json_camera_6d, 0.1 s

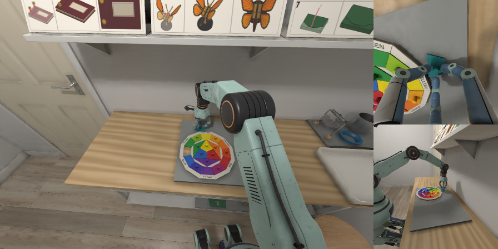R 86 3 833, 1 69 72, 73 -50 46, 24, tips 0 -19 146, 17 10 146, -17 10 147. Base. Camera 660, 0 -69 -72
{"arm": {"position": [0.086, 0.003, 0.833], "rotation": [-0.680, -0.526, 0.512, 0.734, -0.498, 0.462], "gripper": 0.024, "thumb": [0.000, -0.019, 0.146], "index": [0.017, 0.010, 0.146], "middle": [-0.017, 0.010, 0.147]}, "base": [0.000, 0.000, 0.000]}

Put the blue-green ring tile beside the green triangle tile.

{"arm": {"position": [0.086, 0.011, 0.840], "rotation": [-0.680, -0.526, 0.511, 0.733, -0.499, 0.462], "gripper": 0.014, "thumb": [0.000, -0.014, 0.146], "index": [0.013, 0.007, 0.146], "middle": [-0.012, 0.008, 0.147]}, "base": [0.000, 0.000, 0.000]}
